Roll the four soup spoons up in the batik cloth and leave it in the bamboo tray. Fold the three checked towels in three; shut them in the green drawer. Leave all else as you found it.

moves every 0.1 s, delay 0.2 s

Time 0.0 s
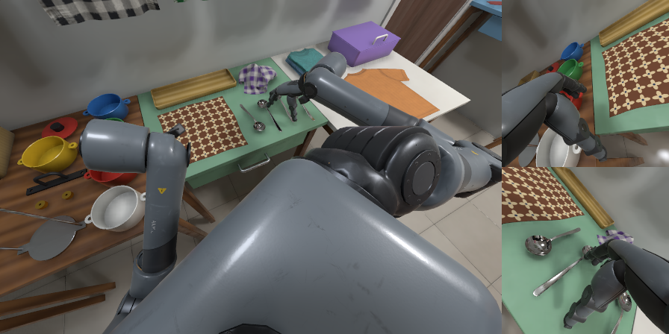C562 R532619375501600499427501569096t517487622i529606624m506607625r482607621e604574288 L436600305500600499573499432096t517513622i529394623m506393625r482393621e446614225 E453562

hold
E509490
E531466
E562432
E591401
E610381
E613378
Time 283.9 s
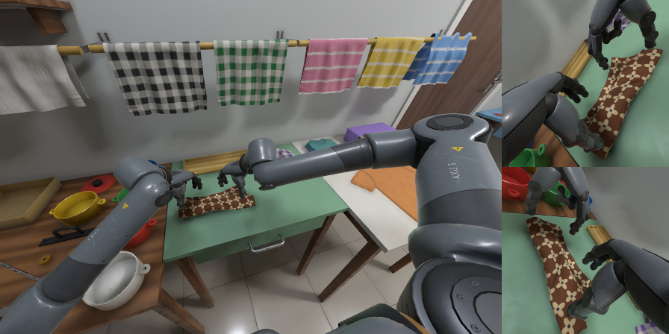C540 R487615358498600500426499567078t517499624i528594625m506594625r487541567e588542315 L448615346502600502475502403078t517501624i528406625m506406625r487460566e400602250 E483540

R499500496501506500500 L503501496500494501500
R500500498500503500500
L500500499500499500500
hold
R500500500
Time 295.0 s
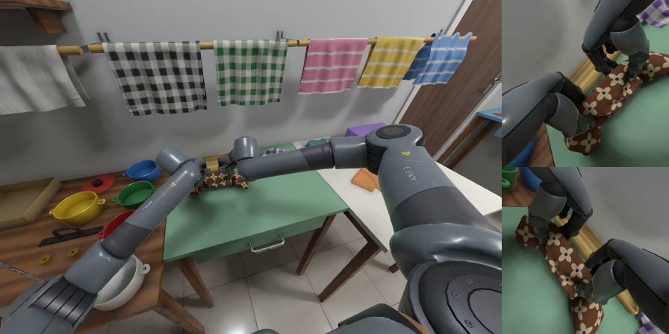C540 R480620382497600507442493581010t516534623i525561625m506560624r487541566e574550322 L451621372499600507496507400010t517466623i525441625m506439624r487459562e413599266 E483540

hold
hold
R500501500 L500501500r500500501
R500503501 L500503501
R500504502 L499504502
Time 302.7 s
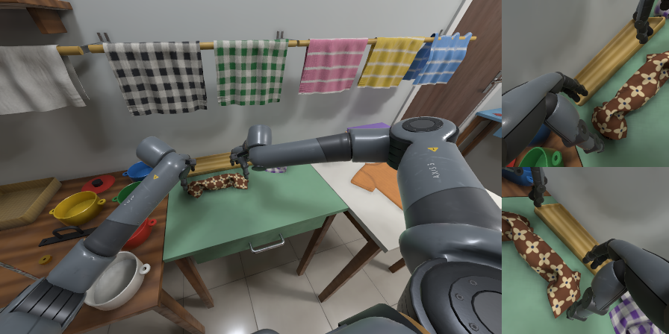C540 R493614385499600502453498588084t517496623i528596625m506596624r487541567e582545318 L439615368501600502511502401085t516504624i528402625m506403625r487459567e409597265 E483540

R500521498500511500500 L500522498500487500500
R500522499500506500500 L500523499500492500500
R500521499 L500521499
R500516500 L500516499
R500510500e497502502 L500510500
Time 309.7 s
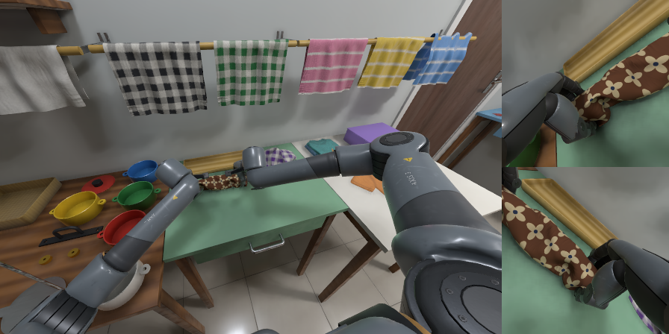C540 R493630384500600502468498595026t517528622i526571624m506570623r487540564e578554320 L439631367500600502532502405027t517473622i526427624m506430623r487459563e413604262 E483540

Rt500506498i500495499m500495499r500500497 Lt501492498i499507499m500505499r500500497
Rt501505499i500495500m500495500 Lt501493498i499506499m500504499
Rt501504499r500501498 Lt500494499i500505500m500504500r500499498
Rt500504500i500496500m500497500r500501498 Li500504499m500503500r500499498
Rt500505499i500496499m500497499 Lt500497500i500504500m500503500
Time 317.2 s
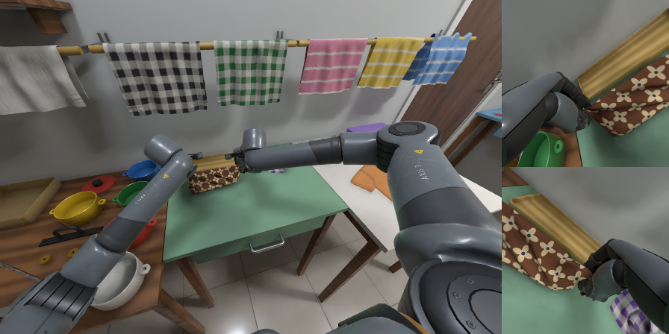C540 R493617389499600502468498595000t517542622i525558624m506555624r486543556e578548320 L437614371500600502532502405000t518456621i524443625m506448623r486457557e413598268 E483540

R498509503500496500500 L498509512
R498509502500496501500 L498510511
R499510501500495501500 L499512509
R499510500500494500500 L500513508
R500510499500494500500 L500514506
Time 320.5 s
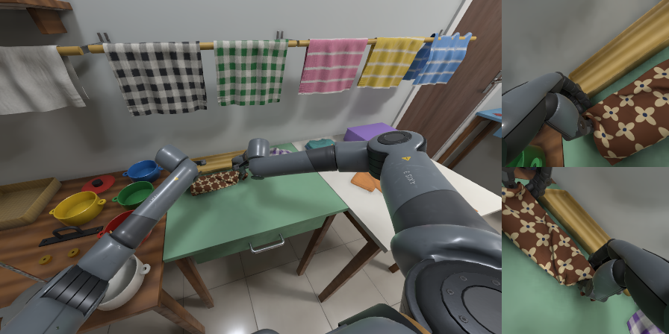C540 R492629390499600501448498585000t517542622i525558624m506555624r486543556e577553321 L435627379500600502532502405023t517472623i525434625m506434625r487460566e417598270 E483540

L502481499500506500500t500504500
L506482498500509500500t500505500i500495500m500495500
L509484497500509500500t500504500i500496500m500495500
L511488497500508500500t500504500i500496500
L512490498500507500500t500504500i500496500m500496500
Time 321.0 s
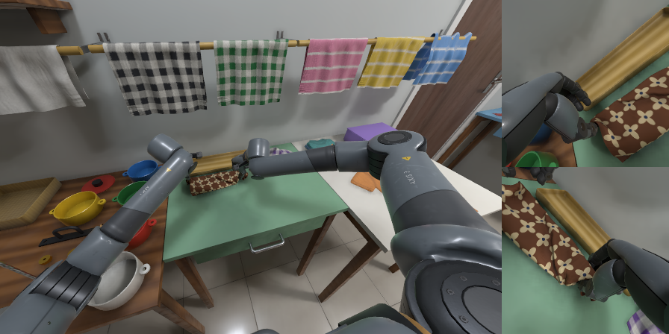C540 R492629390499600501448498585000t517542622i525558624m506555624r486543556e577553321 L436617378500600502523502403035t517479624i526427625m506427625r487460566e414594271 E483540

L511493498500506500500t500504500i500496500m500497500
L508495498500504500500t500509500i501492500m500492500
L505497499500502500500t500509500i501492500m500492500
L502499500500501500500
hold
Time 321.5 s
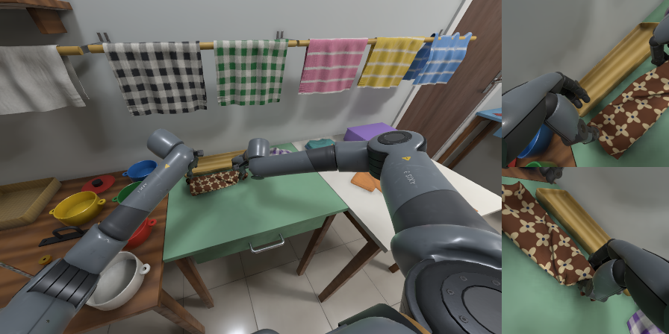C540 R492629390499600501448498585000t517542622i525558624m506555624r486543556e577553321 L441613377500600502513502401052t517487624i527419625m506419625r487460566e414593272 E483540

hold
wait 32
L501499499
L504500500t500502500i500498500m500498500
R500500500500498500500 L508500500
R500500500500497500500 L514500501499499500500t500506500i501494500m500494500
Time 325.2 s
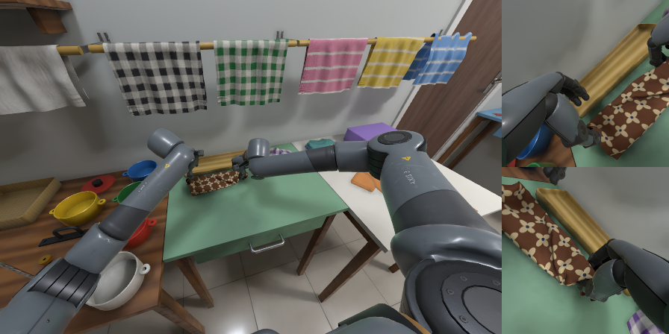C540 R492629390499600501448498585000t517542622i525558624m506555624r486543556e577553321 L442613377500600502512502401060t517492624i527415625m506415625r487460566e414593272 E483540

R500500500500496500500 L518501501t500502500i500498500m500498500
R500500500501495500500 L519503501499499500500t500507500i501494500m500493500
R500499500501495500500 L518504500t500503500i500497500m500497500
R500500499500495500500e499493501 L518505500500499500500t500508500i501493500m500493500
R500500500500494500500e499494501 L517508501500498500500t500503500i500497500m500497500
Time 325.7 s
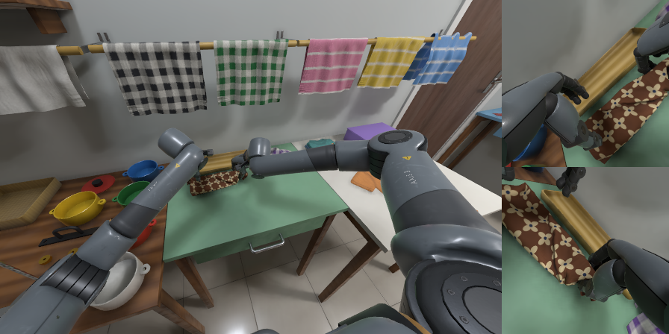C540 R492629391499600502442498582000t517542622i525558624m506555624r486543556e577553321 L449613377500600501513501401071t516497624i528410625m506410625r487460566e418593274 E483540

R500500500500495500500 L514512501t501507500i501493500m500493500
R500500500500496500500m500490495 L510515501t501503500i500497500m500496500
R500500500500497500500 L507516501t500507499i501493499m500492500
L504518500t500506499i501494499m500493500
R500500500500499500500 L501517500
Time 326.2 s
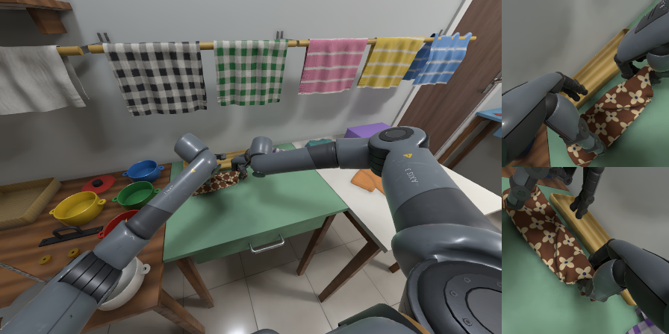C540 R492629390498600502435498576000t517542622i525558624m506555624r486543556e577551321 L457619378500600500515500401090t517506624i528400625m506401625r487460566e422595275 E483540

L500515500
L500512500
L500508500
hold
L500501499
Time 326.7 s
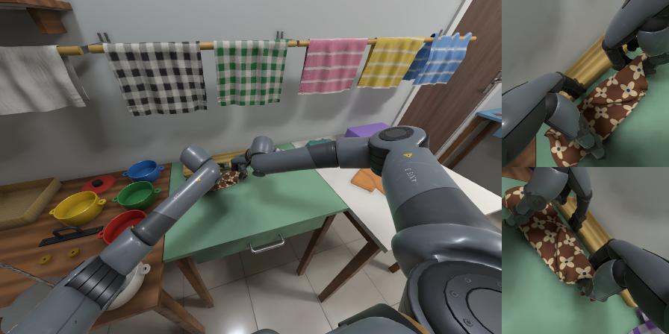C540 R492629391498600502434498575000t517542622i525558624m506555623r486543556e577551321 L458627378500600500515500401096t517512622i529395624m506394625r487460566e424597274 E483540

hold
hold
hold
L500501500
L500502500
L501503500
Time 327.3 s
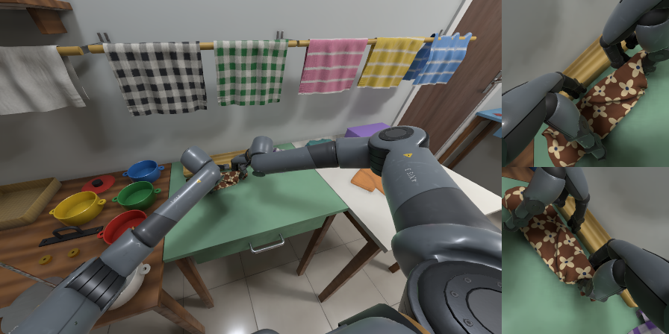C540 R492629391498600502434498575000t517542622i525558624m506555623r486543556e577551321 L458628378500600501515501401096t517512622i529394623m506394625r487460566e424598274 E483540

L500504500
L500504500
L500504500
L500503500
L500502500
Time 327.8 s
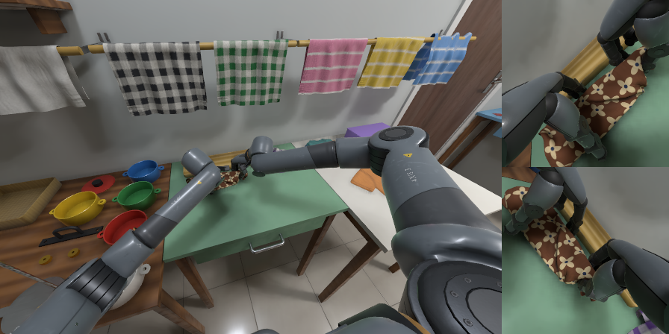C540 R492629391498600502434498575000t517542622i525558624m506555623r486543556e577551321 L459630378500600501515501401096t517512622i529394623m506394625r487460566e424598273 E483540

hold
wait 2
Lt500497501i500503501
L500501500t500493503i500505502m500501500
Lt500496502i499506501
Lt500496501m500504500
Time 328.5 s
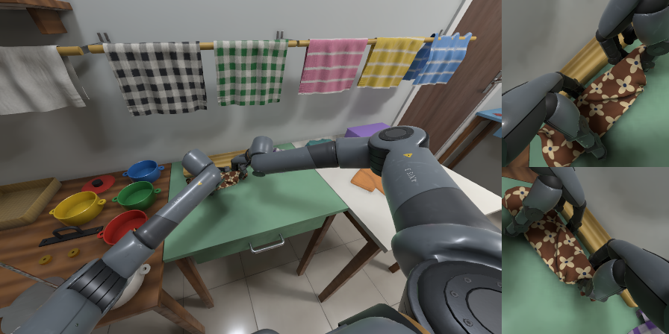C540 R492629391498600502434498575000t517542622i525558624m506555623r486543556e577551321 L459631378500600501515501401096t517511622i529396624m506394625r487460566e424598273 E483540

Lm500504500
Lm500504500
Lt500501500m500499500
Lt500497501i500503501m500502500r500500499
Lt500502500i500501500r500499500
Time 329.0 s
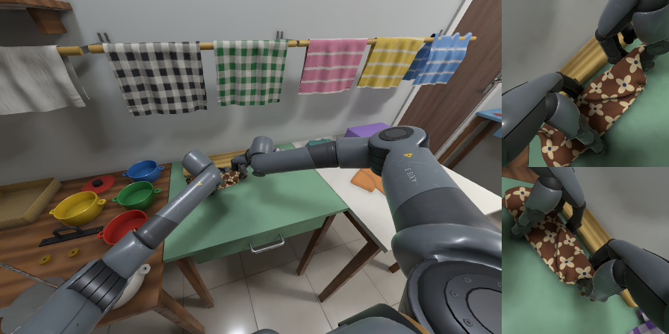C540 R492629391498600502434498575000t517542622i525558624m506555623r486543556e577551321 L459631378500600501515501401089t517505624i528401625m506399625r487460566e424598273 E483540

Lt500501500i500501500m500501500
Lt500495501i500504500m500503500r500500499
L500501500t500486502i499508501m500507500r500500497
Lt500485502m500507500
L500502499t500492500r500500497
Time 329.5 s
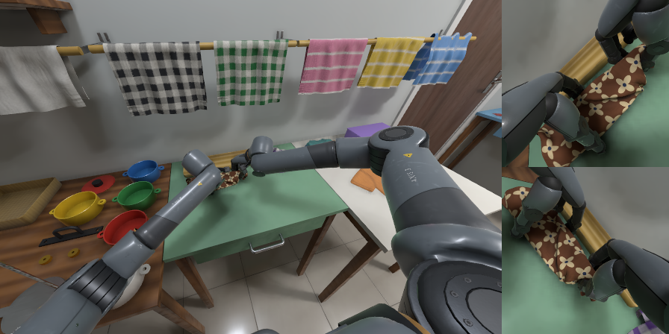C540 R492629391498600502434498575000t517542622i525558624m506555623r486543556e577551321 L459631378500600501515501401083t517502625i528405625m506401625r487460565e424598273 E483540

Lt500499499m500501500r500500497
Lt500503499i500500499m500499500
R500500500 Lt500499500i500502500m500502500r500500497
L500502500t500500499i500502500
Lt500494500i500504500m500504500r500499498
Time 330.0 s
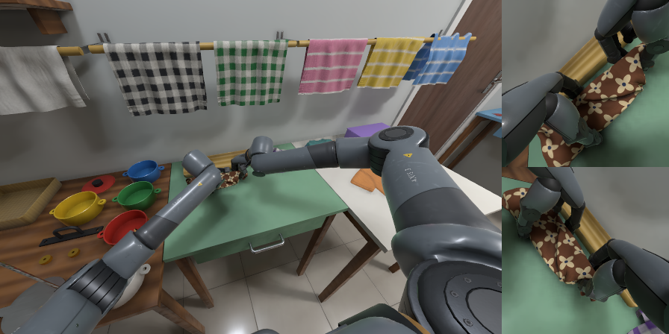C540 R492629391498600502434498575000t517542622i525558624m506555623r486543556e577551321 L459632378500600500515501401069t517494625i527411626m506406625r487459561e424599273 E483540

Lt500490500i500505500m500505500r500499498
Lt501489499i500506499m500506499
L499502501500500500500t501489499i500505499m500505499r500499498
Lt501489498i500507499m500507499
Lt500490498i499509499m500509499r500499499
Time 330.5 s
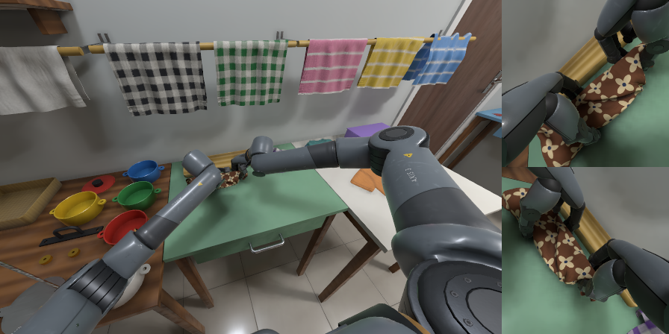C540 R492629391498600502434498575000t517542622i525558624m506555623r486543556e577551321 L459632378500600500515500401054t517486624i527418625m506414624r487458557e424599273 E483540

L500501500m500508500
Lt500497500i500506500m500505500
L500501500t500499500i500502500r500500501
Lt500503500i500499500r500501504
Lt500506501i500495501m500499501r500503507
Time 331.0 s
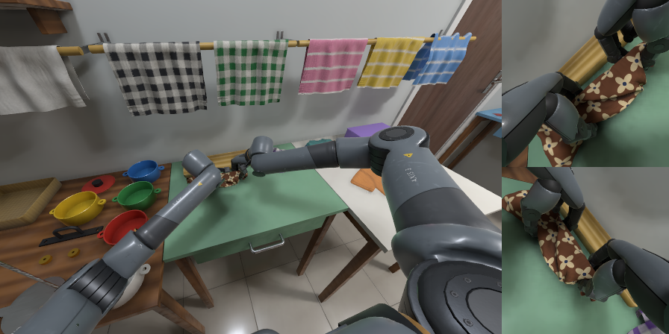C540 R492629391498600502434498575000t517542622i525558624m506555623r486543556e577551321 L459632378500600500515500401035t517477623i526428624m506424624r486457556e425599273 E483540

Lt500507501i500495501m500498501r500501506
Lt500507501r500500506
L500502499r500500504
Lt500505500
hold
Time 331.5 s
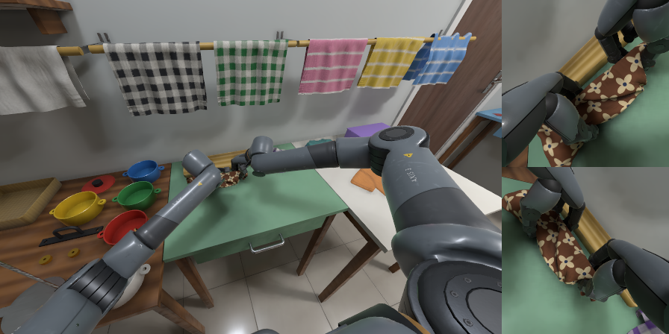C540 R492629391498600502434498575000t517542622i525558624m506555623r486543556e577551321 L459632378500600500515500401043t517482623i526423625m506423625r487459565e425599273 E483540

Lt499505500
hold
L500501500
Lt500502501i500499499
Lt500501501
Lt500500501
hold
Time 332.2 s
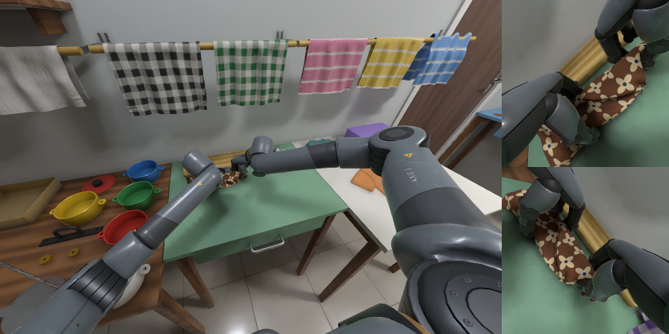C540 R492629391498600502434498575000t517542622i525558624m506555623r486543556e577551321 L459632378500600500515500401047t517486623i526423625m506423625r487460567e425599273 E483540

Lt500495500i500504501m500504500
Lt500495499i500501500m500502499
Lt501488498i500504500m500505499r500500497
Lt501482497i499507499m500507499
Li499508499m500507499r500500497
Lt501488498i499507499m500507499r500500497
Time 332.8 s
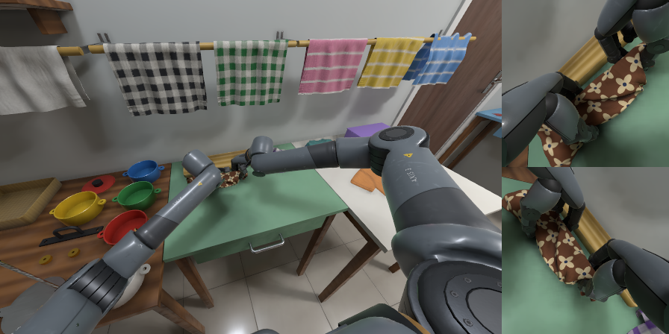C540 R492629391498600502434498575000t517542622i525558624m506555623r486543556e577551321 L459632378500600500515500401040t517481623i526425624m506426624r487460566e425599273 E483540

Lt501491498i500506499m500507499r500500497
L500501500t501495499r500500497
Lt500499500i500502500m500503500r500500497
L500501499t500502501
Lt500504502i500500501m500500501r500499498
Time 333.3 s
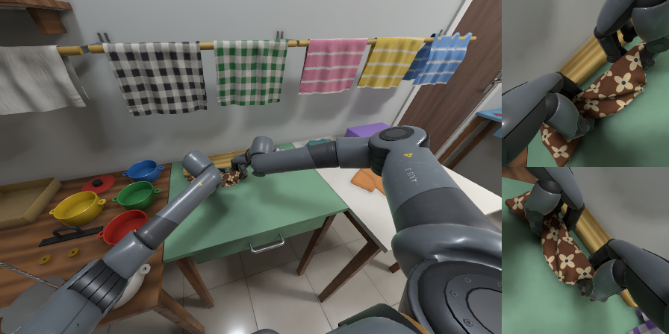C540 R492629390498600502434498575000t517542622i525558624m506555623r486543556e577551321 L459632378500600500515500401014t518465621i525434623m506435623r487459561e425599273 E483540

L500502500r500498500
Lt499504501r500499501
Lr500500503
Lr500501503
L500502499t499504501m500499500r500501504
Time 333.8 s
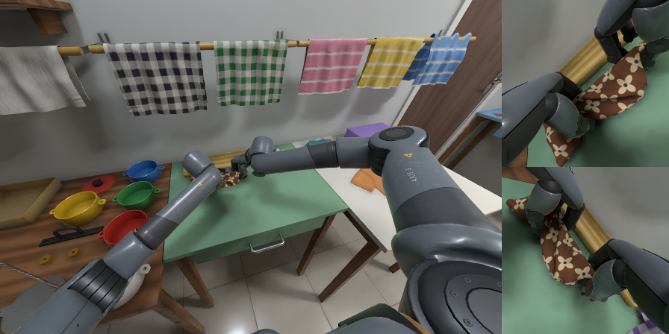C540 R492629391498600502434498575000t517542622i525558624m506555623r486543556e577551321 L459632378500600501515501401015t518466622i525435624m506436624r487458559e425599273 E483540

Lr500501506
Lt500498500i500501500m500502500r500501504
L499501500t501492498i500504499m500505498r500500499
Lt501488497i500506499m500507498
Li500506499m500506498r500500497
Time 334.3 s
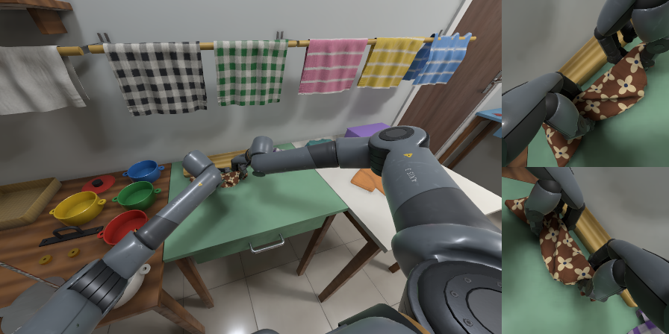C540 R492629391498600502434498575000t517542622i525558624m506555623r486543556e577551321 L459632378500600501515501401016t517468622i525435624m506435624r487460566e425599273 E483540

L500501500t501492498r500500497
Lt501492498i500505499m500504499
Li500505499m500504499r500500497
Lt500493498m500504499
L500502499i500506499m500504499r500499497
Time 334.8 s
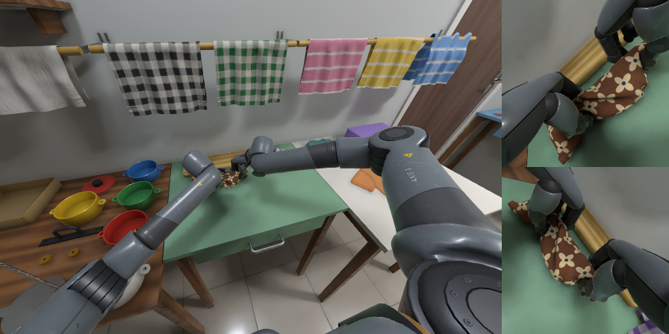C540 R492629390498600502434498575000t517542622i525558624m506555623r486543556e577551321 L459632378500600501515501401003t518459621i525439624m506441622r487459561e425599273 E483540

Lm500504499
Lt501492497m500505499
L500502500i499507498r500499499
hold
Lr500499499
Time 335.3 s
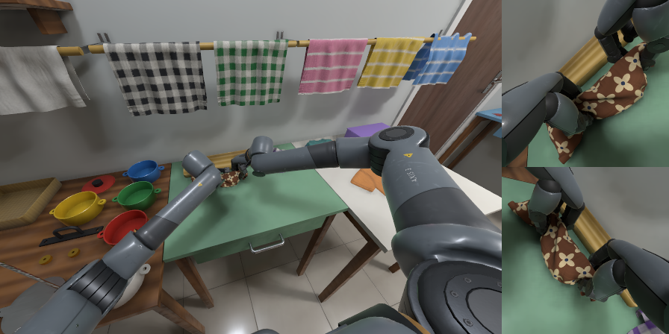C540 R492629391498600502434498575000t517542622i525558624m506555623r486543556e577551321 L459632378500600501515501401001t518459621i525440624m506443623r487459558e424599273 E483540

L500501499
hold
hold
Lm500504498
hold
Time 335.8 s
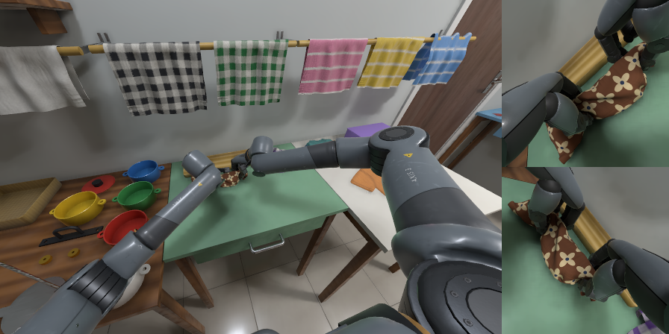C540 R492629390498600502434498575000t517542622i525558624m506555623r486543556e577551321 L459632378500600501515501401000t518459621i525441624m506443623r486457556e424599273 E483540

hold
hold
hold
R500498500 L500499500
R500497500 L500497500500500500500
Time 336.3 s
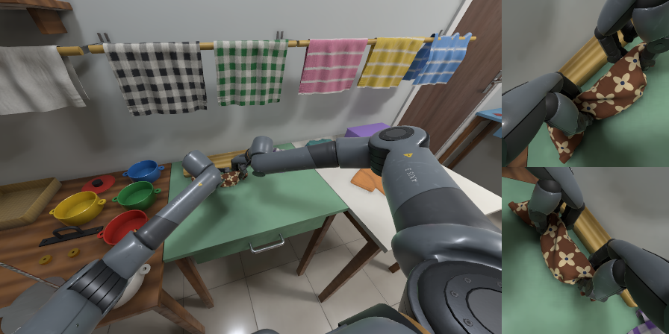C540 R492629390498600502434498575000t517542622i525558624m506555623r486543556e577551321 L459632378500600501515501401000t518459621i525441624m506444623r486457556e424599273 E483540

R500495500501500500500 L500494500501500500500
R500493500502500500500 L500491500502500500500
R500491501 L500490500t501491497
R500491501501500501500 L500490500501500501500
R499492501502500501500 L500490501502500501500
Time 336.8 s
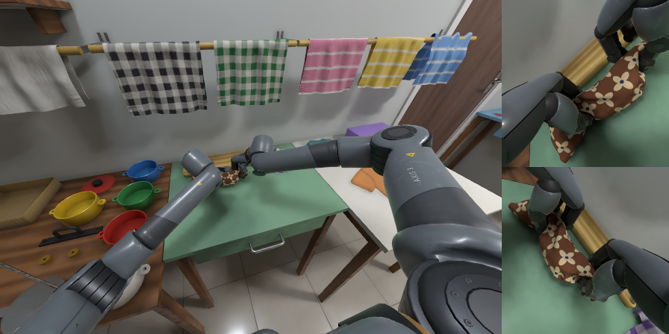C540 R492627390498600503434497575000t517542622i525558624m506555623r486543556e577550320 L459630378500600502515502401000t518459621i525441624m506444623r486457556e424599273 E483540

R500493500 L500491501m500505498
R500494500501500500500 L500492500501500500500
R500494500501500500500 L500492499501500500500
R500495500 L500494500
R500496500501500501500 L500496500501500500500
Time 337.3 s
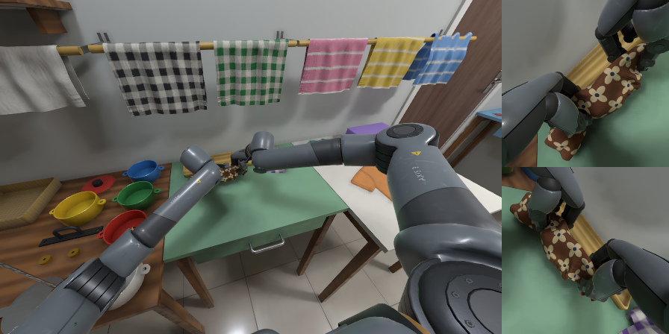C540 R492623391498600506434494575000t517542622i525558624m506555623r486543556e579549320 L458626378499600504515504401000t518459621i525441624m506444623r486457556e424598273 E483540

L500497500
R500500500500500500500 Li500506498
R500500500
hold
hold
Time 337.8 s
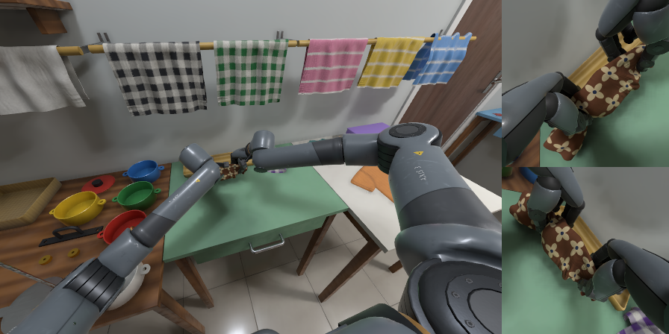C540 R492621391497600507434493575000t517542622i525558624m506555623r486543556e579549320 L458624379499600505515505401000t518459621i525441624m506444623r486457556e423598273 E483540

hold
hold
hold
hold
hold
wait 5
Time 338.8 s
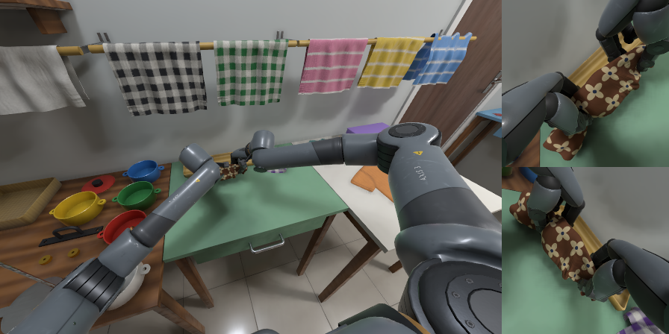C540 R492621391497600506434493575000t517542622i525558624m506555623r486543556e579549320 L458624379499600505516505401000t518459621i525441624m506444623r486457556e423598273 E483540

hold
hold
hold
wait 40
R500499500500500501500 L500498500500500502500
R500499501500500503500 L500495501500500504500
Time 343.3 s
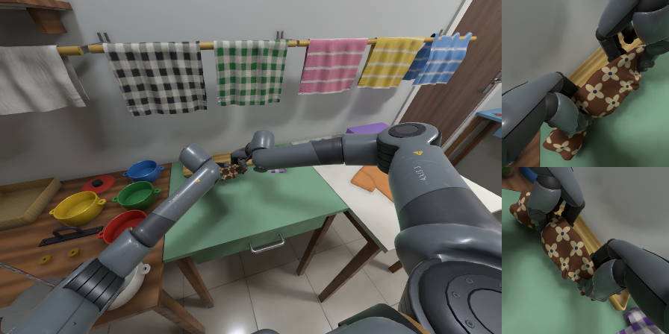C540 R492621391497600506434493575000t517542622i525558624m506555623r486543556e579549320 L458624379499600505516505401000t518459621i525441624m506444623r486457556e423598273 E483540

R501499502500500505500 L501493502500500505500
R501498503500500506500 L502491502500500506500
R500498503499500507500 L501490503500500507500
R500499502499500507500 L501490503499500507500
R501499502500501507500 L501491503499500506500
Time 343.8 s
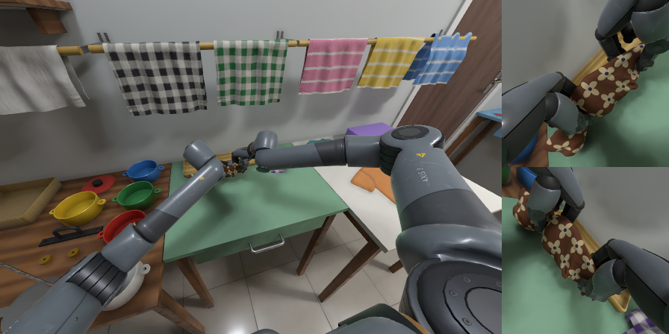C540 R492621392489599506435488575000t517542622i525558624m506555623r486543556e581550319 L458621379491599505515506401000t518459621i525441624m506444623r486457556e424596275 E483540

R501498503500501506500 L501491502500500506500
R500498503499500506500 L500491502500500506500
R500498502499500506500 L500492502500500506500
R500499501500500504500 L501494502500501504500
R500500501500500503500 L501497501500500503500
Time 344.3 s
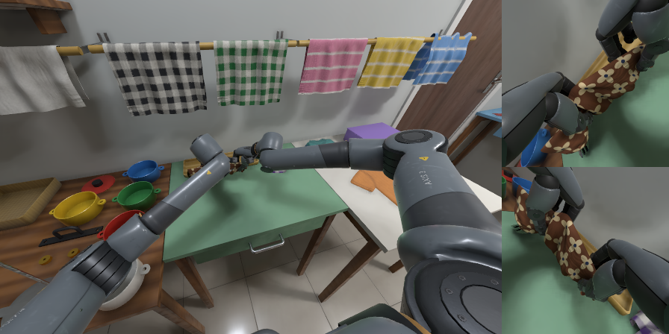C540 R491620394477597505437481575000t517542622i525558624m506555624r486543556e583552318 L458616381479598504514507401000t518459621i525442624m506444623r486457556e427591279 E483540

L500498500
hold
hold
hold
R500499499500500499500 L500501499500500499500
R499499498500500497500 L499503499500500498500
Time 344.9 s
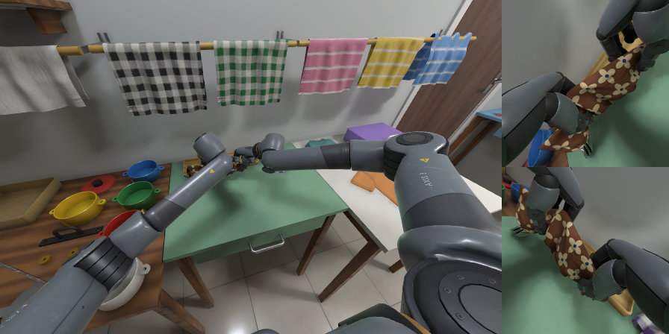C540 R491620394474596505437479575000t517542622i525558624m506555624r486543556e584552318 L458615382476597504514508401000t518459621i525441624m506444623r486457556e428590280 E483540

R498500498500500496500 L497505498499500496500
R497500497500500495500 L497506497499500495500
R497499497500500495500e494493503 L497508496500500495500e498504497
R497499498500499495500 L497507497500500495500e493506494
R499499498500499495500 L497507497500500494500
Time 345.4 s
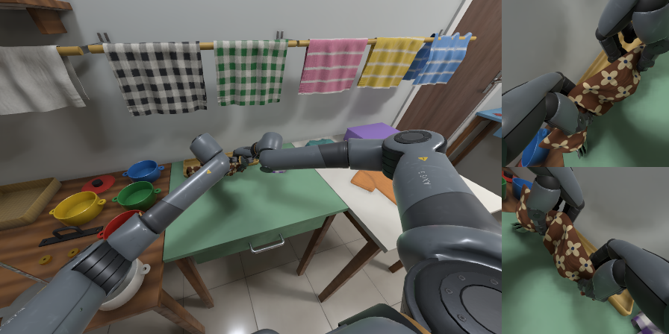C540 R491620393479598505437483575000t517542622i525558624m506555624r486543556e582552318 L458617381481598503514506401000t518459621i525441624m506444623r486457556e427592279 E483540

R499500497500500494500 L497508497500500494500
R499499498500500495500 L498507497500500495500
R499500497500499495500 L499507497500500496500
R500502497500500496500 L498507497499500496500
R500504497499500497500 L498507497499500497500
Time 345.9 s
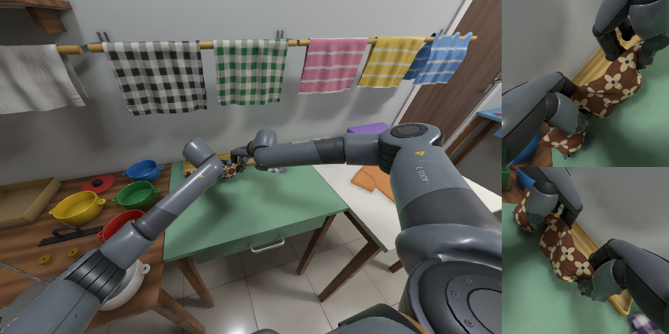C540 R490620392489599504435489575000t517542622i525558624m506555623r486543556e580549320 L457621379490599503515504401000t518459621i525441624m506444623r486457556e424595276 E483540

R500507497499500497500 L498508497499499497500
R501507497499500497500 L499507497499499497500
R501508497499500497500 L499506498499500497500
R500507498499500498500 L499506498
R500508498499500498500 L500507498499500498500
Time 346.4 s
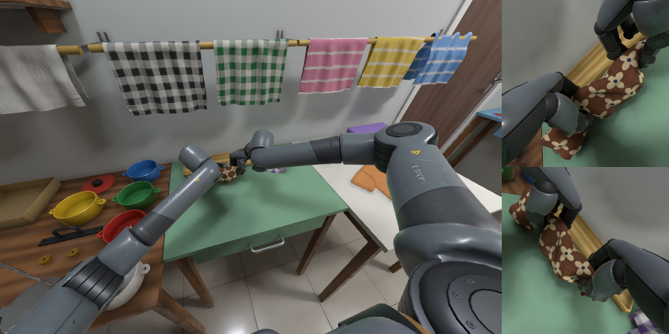C540 R490623391495600503434495575000t517542622i525558624m506555623r486543556e578549320 L456626378497600501516502401000t518459621i525441624m506444623r486457556e423597274 E483540

R501508498 L500507498
R501507498500500499500 L500506498500500499500
R501506499 L500506498
R501504499 L501504499
R501503499 L500503499
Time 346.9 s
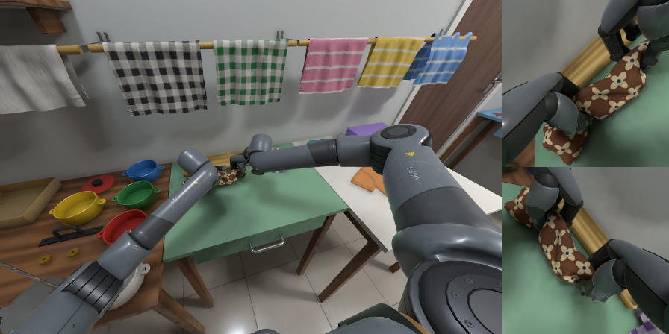C540 R491627390498600502434498575000t517542622i525558624m506555623r486543556e577550321 L456629377500600500516500401000t518459621i525441624m506444623r486457556e423599272 E483540

hold
hold
hold
hold
R500500500
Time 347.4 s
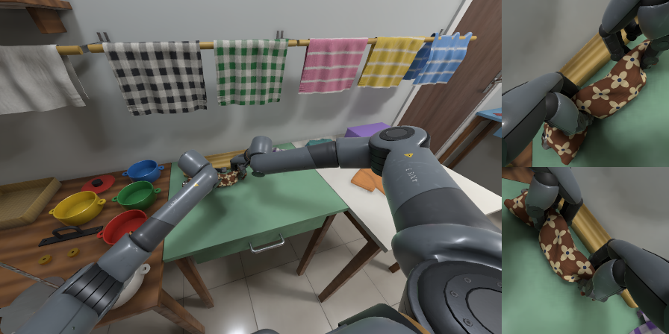C540 R491628390498600502434498575000t517542622i525558624m506555623r486543556e577551321 L456631376500600500516500401000t518459621i525441624m506444623r486457556e423599272 E483540

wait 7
L500500500
Lt500496499i500504499m500502499r500501503
Lt499505501i500499500m500496501r500503506
Lt499515502i501490501m500488502r500501507
Lt499520502i501485501m500483501r500501506
Lm500488500r500500505
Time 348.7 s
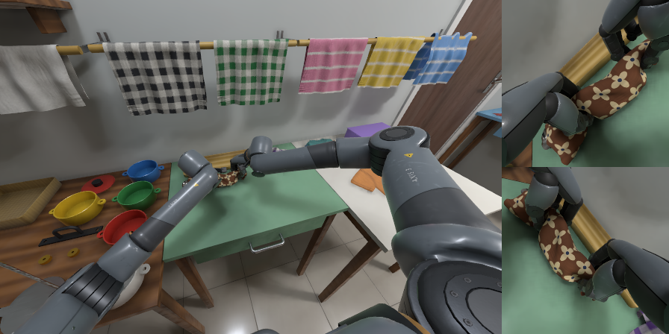C540 R491628390498600502434498575000t517542622i525558624m506555623r486543556e577551321 L456631376500600500516500401004t517462622i525441624m506442624r487460561e423599272 E483540

Lt500507500i500495500
Lm500499500
hold
hold
Lt500503500i500497500m500497500
